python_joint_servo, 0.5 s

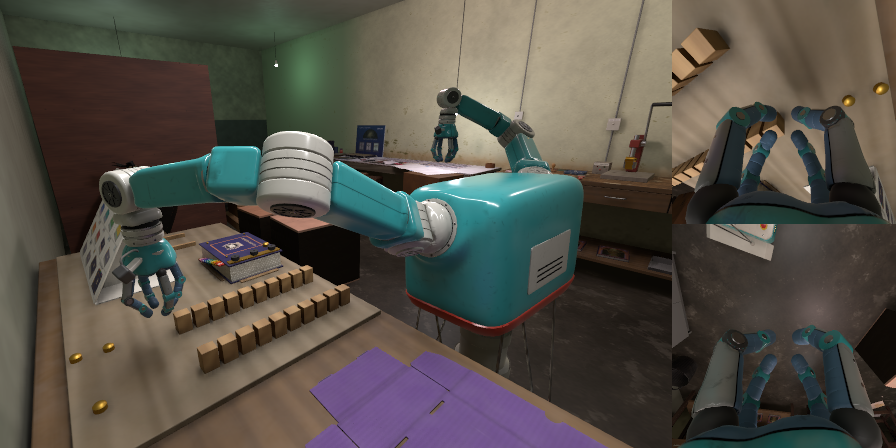R joints 110 76 -61 101 121 -115 86, 389 -292 274, 0 -1 -100, 89 -46 0, 28, tips 0 -21 123, 21 0 123, 0 21 124, -21 0 123. L joints 60 128 -76 83 -59 81 77, 233 719 99, 0 -1 -100, -31 95 -2, 26, tips 0 20 123, 20 0 123, 0 -20 123, -20 0 123. Torso joints 328. Base. Camera -369 755 410, 78 -56 -30, -59 -81 -1
right.servo_j([1.918, 1.332, -1.062, 1.765, 2.116, -2.012, 1.501])
right.gripper.move(0.028)
right.move_thumb(0.000, -0.021, 0.123)
right.move_index(0.021, 0.000, 0.123)
right.move_middle(0.000, 0.021, 0.124)
right.move_ring(-0.021, 0.000, 0.123)
left.servo_j([1.040, 2.229, -1.330, 1.447, -1.035, 1.419, 1.350])
left.gripper.move(0.026)
left.move_thumb(0.000, 0.020, 0.123)
left.move_index(0.020, 0.000, 0.123)
left.move_middle(0.000, -0.020, 0.123)
left.move_ring(-0.020, 0.000, 0.123)
torso.move(0.328)
base.move(0.000, 0.000, 0.000)

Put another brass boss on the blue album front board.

right.move_thumb(0.000, -0.020, 0.123)
right.move_middle(0.000, 0.020, 0.124)
left.servo_j([0.977, 2.149, -1.536, 1.001, -0.874, 1.423, 1.251])
left.gripper.move(0.027)
